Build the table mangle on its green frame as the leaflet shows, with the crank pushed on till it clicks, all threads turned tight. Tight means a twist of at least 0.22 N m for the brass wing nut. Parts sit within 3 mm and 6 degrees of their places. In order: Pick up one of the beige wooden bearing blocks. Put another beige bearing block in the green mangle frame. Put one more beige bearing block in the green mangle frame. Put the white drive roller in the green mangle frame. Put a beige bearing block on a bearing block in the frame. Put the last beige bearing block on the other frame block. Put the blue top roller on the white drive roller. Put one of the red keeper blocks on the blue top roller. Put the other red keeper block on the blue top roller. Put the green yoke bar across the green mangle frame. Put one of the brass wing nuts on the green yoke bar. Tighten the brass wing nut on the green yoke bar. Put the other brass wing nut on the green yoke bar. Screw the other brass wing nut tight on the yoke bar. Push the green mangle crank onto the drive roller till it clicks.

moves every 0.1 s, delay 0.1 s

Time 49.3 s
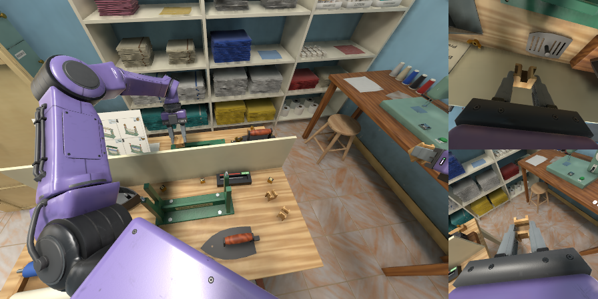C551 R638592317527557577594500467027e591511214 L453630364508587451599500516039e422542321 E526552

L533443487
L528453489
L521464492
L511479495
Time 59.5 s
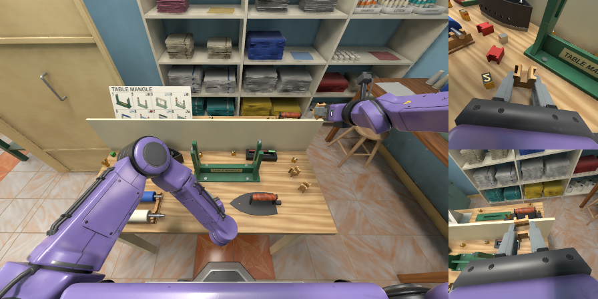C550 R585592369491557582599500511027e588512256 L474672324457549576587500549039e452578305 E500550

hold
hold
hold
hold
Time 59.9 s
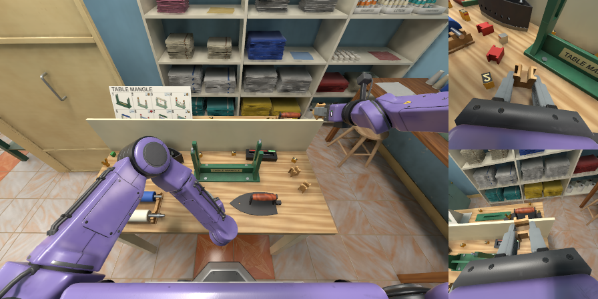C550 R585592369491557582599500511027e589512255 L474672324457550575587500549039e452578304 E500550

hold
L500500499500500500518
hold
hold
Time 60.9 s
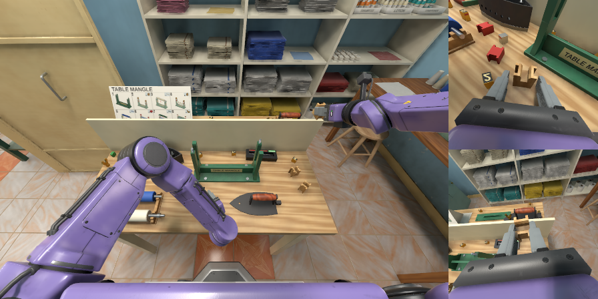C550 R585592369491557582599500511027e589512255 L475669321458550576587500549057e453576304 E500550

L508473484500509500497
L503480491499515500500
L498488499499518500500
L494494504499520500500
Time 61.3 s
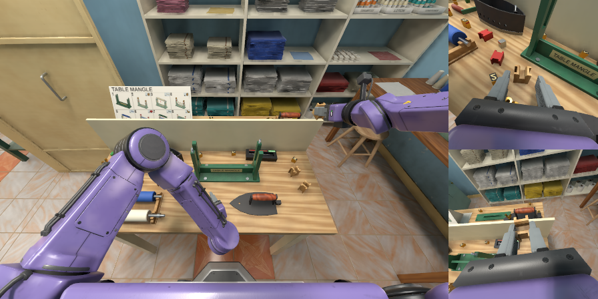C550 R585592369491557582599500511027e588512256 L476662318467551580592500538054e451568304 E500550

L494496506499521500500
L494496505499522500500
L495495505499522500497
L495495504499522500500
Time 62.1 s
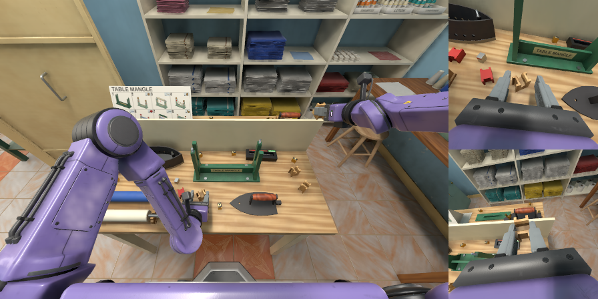C550 R585592369491557582599500511027e588512256 L473659321511553584599500487051e440555304 E500550

L494497502499521500497
L495497502499522500500
L496497501499522501500
L496498501499522501500
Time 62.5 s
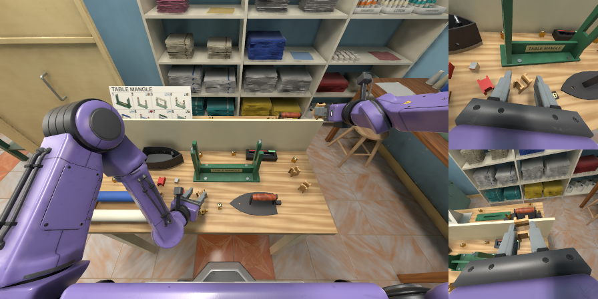C550 R585592369491557582599500511027e589512256 L471658322532554578593500462048e434549302 E500550

L496499501499522501500
L496499501499522500500
L497499500499521500500e487489494
L497499499499521501500
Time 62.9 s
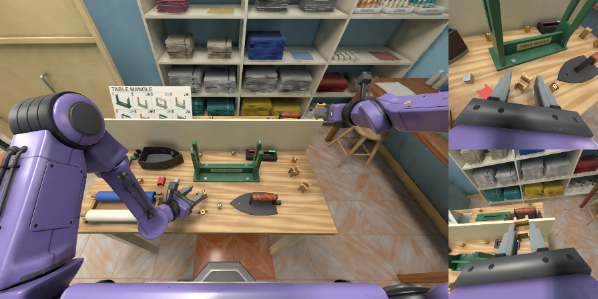C550 R585592369491557582599500511027e589512255 L470657322552555565578500437048e428545300 E500550

L497500499499522501500
L497500499499522501500
L497501499499521501500
L498502499499518501500
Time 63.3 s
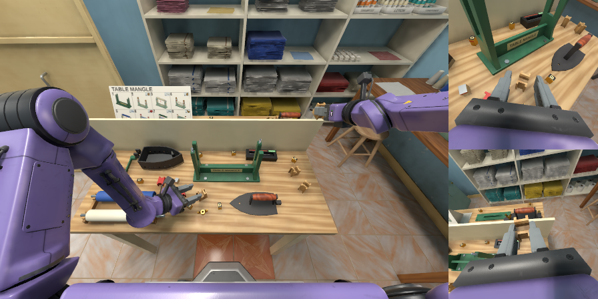C550 R585592369491557582599500511027e589512255 L469657322565556551562500421048e425543298 E500550

L499503499499513501500
L500503499499508500500
hold
L500500500500501500500
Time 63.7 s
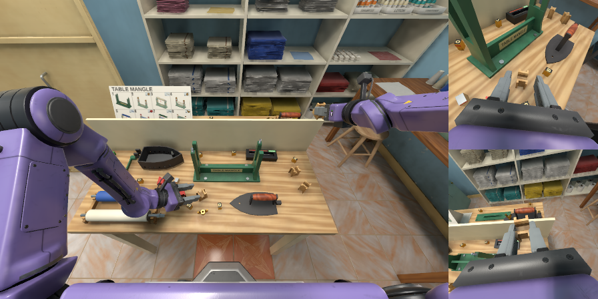C550 R585592369491557582599500511027e589512255 L469658322571557540549500413048e424543298 E500550

hold
hold
hold
L504509502
L508517505
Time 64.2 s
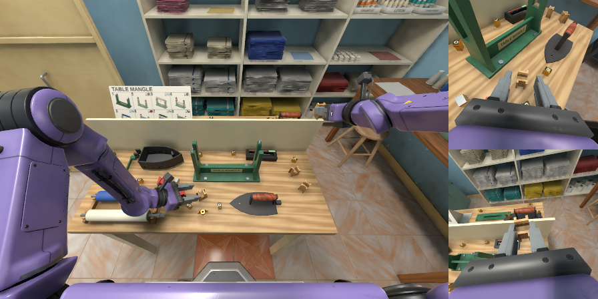C550 R585592369491557582599500511027e589512255 L469658322571557540549500413048e424543298 E500550

L511525507
L512526508500499500500
L510524507
L509519505
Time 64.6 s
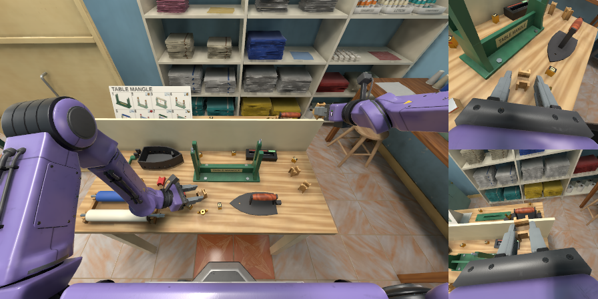C550 R585592369491557582599500511027e589512255 L472666324571557540549500413048e426552302 E500550

L505512503
hold
hold
hold
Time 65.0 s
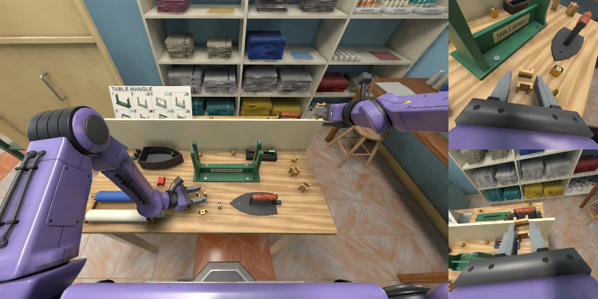C550 R585592369491557582599500511027e589512255 L474670325571557541550500413048e427555303 E500550

L500499500500500500460
L500499500500500500460
L500500499500500500460
L500500499
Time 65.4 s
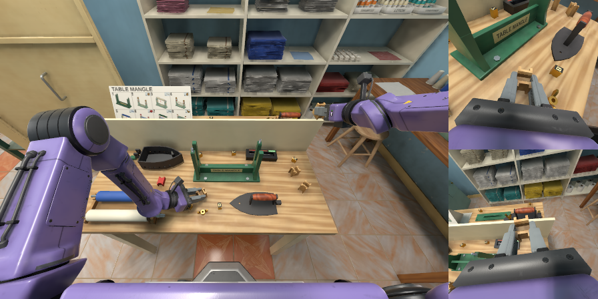C550 R585592369491557582599500511027e589512255 L474670325571557541550500413027e427555303 E500550

hold
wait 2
L500486500
L500471501500499500500e504471491
L503455507500495500500
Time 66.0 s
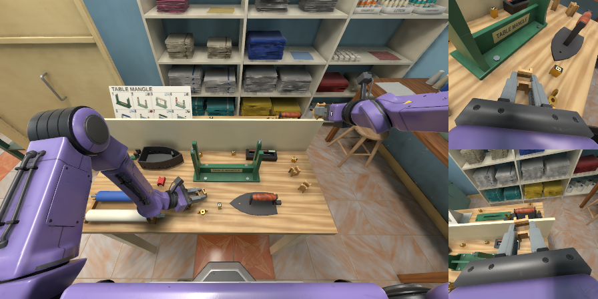C550 R585592369491557582599500511027e589512255 L474666325571557541550500413027e427551302 E500550

L507446513500489500500
L511442520499483501500
L512441524499480501500e508446467
L512441526499478501500e497451464
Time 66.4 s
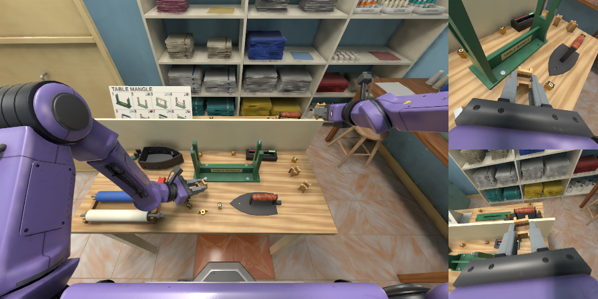C550 R585592369491557582599500511027e589512256 L476650330564558550561500421027e432533293 E500550

L511441527500477501500e490457462
L509442526500477500500e492462462
L506444526499477500500e499466462
L502446527499477500500e504470464
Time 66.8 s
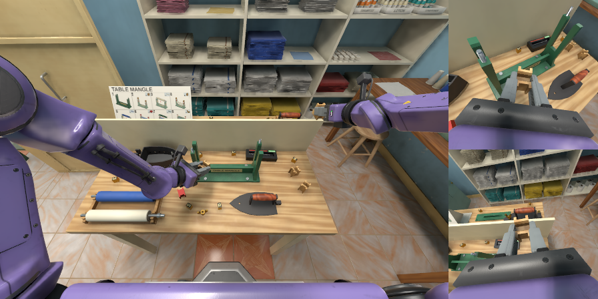C550 R585592369491557582599500511027e589512256 L480630339548559565580500440027e429519280 E500550

L497450527500477500500e510474466
L492458526500477500500e518480470
L486468525501477500500e524485476
L480483521501477499500e525492487
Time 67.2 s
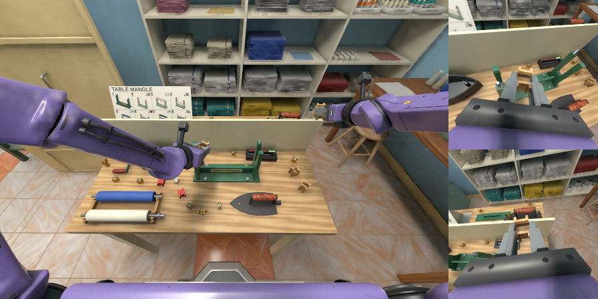C550 R585592369491557582599500511027e589512256 L478612349527559576594500467027e434511269 E500550

L476496518502477499500e523499499
L473509515502477500500e523505508
L473517513502479500500e523510514
L480520508501486500500e518511515
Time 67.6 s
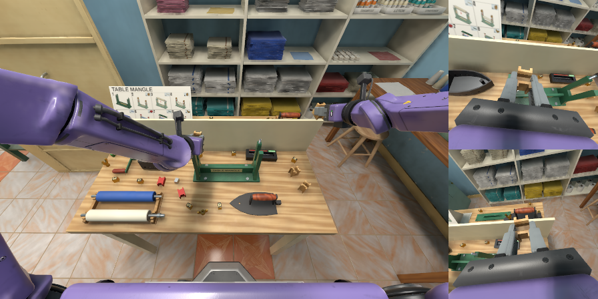C550 R585592369491557582599500511027e589512256 L470613355506558581600500493027e442512271 E500550

L490519504e511510515
L497513501500497500500e504507510
L499506499e501504505
Le500501501
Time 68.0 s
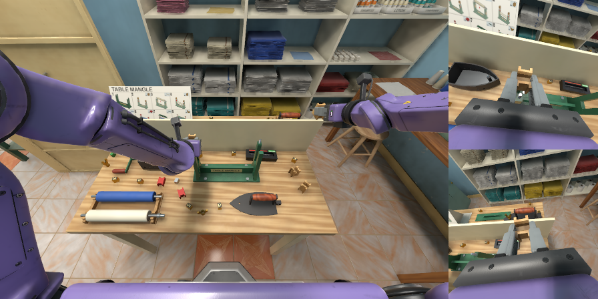C550 R585592369491557582599500511027e588512255 L467618356501557582600500499027e444515274 E500550

hold
hold
L500500500
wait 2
L500502500500501500500
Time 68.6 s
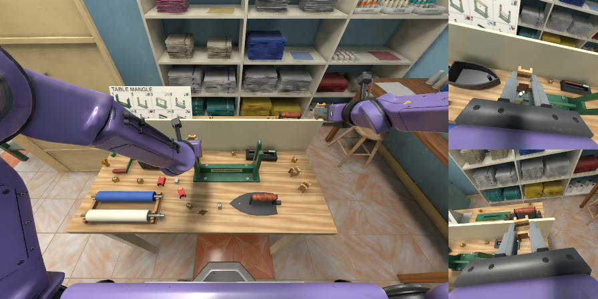C550 R585592369491557582599500511027e588512256 L467618356500557582600500499027e444515274 E500550

L500504500
L500506500
L500507500
L500507500
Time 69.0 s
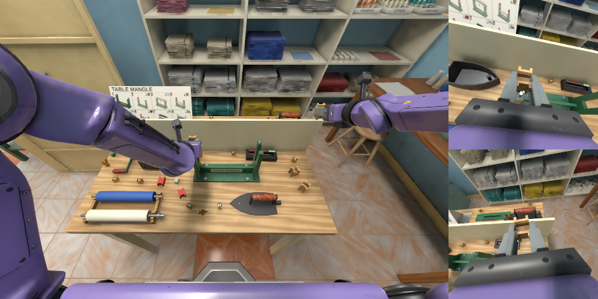C550 R585592369491557582599500511027e589512256 L467620356501557582600500499027e444516276 E500550

L500507500
hold
hold
hold
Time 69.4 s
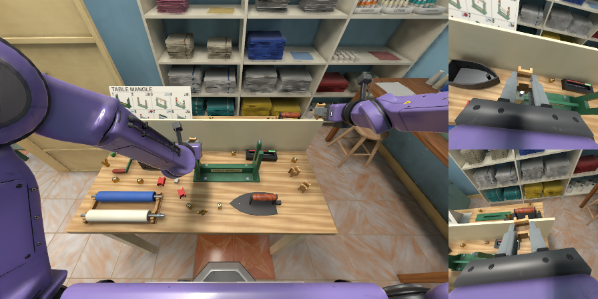C550 R585592369491557582599500511027e588512256 L467622356501557582600500499027e444517277 E500550

hold
L500513499
L500527500e506517519
L500540500e504527529
L500546500e498534534
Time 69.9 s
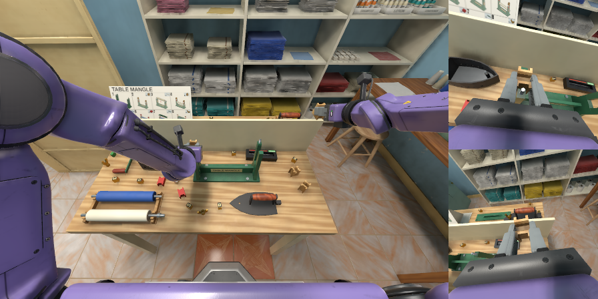C550 R585592369491557582599500511027e588512256 L467629356501557582600500499027e445522283 E500550

L500547500e496537534
L499546500e500537530
L499537499
L500526499
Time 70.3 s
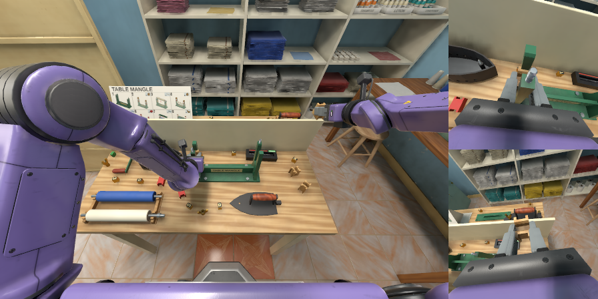C550 R585592369491557582599500511027e589512256 L467645356501557582600500499027e445534293 E500550

hold
L500505500500500500511
hold
hold
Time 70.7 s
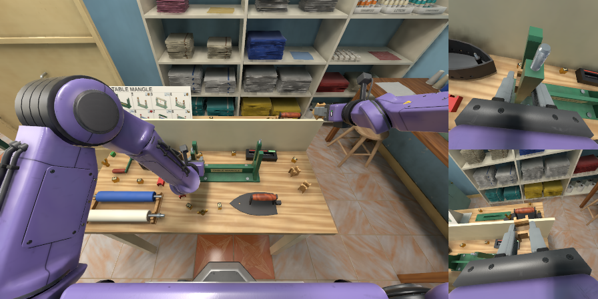C550 R585592369491557582599500511027e589512256 L467648356501557582600500499038e446537295 E500550

hold
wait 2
L500500499
hold
hold
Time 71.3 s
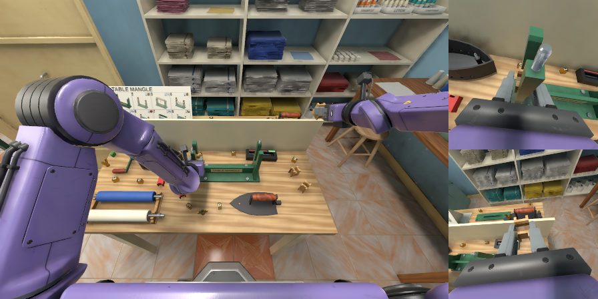C550 R585592369491557582599500511027e589512255 L467648356501557582600500499038e446537295 E500550

hold
R488500498499501500500 L500497487
R474501497497501500500 L500493473
R456501494495502499500 L499487459
